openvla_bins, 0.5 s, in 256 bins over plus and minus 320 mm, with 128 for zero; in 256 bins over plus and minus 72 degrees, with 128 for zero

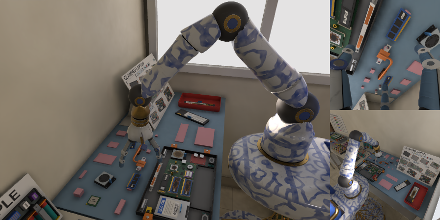R -96 165 797, -7 84 54, -96 -21 20, 142, tips 0 -80 147, 70 40 147, -70 40 147. Base. Camera 1401, 0 -87 -50

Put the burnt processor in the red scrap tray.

133 123 123 123 149 141 229 128 133 128 124 126 128 132 126 128 128 128 128
